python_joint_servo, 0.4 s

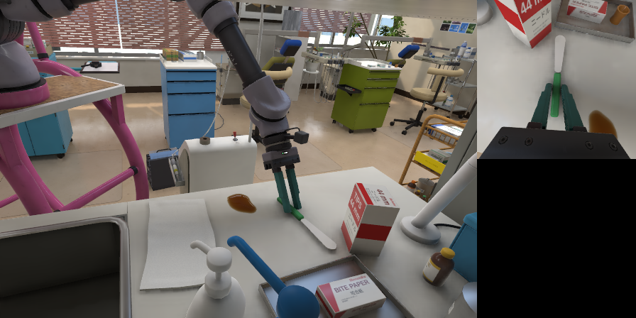R joints -38 69 -27 82 -29 21 -97, 944 69 16, 47 -33 -82, -58 -82 0, 20. Camera 1028 -483 426, -34 81 -48, 90 42 7
arm.servo_j([-0.670, 1.199, -0.465, 1.424, -0.502, 0.373, -1.701])
arm.gripper.move(0.020)

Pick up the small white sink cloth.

arm.servo_j([-0.672, 1.199, -0.468, 1.426, -0.501, 0.367, -1.696])
arm.gripper.move(0.034)
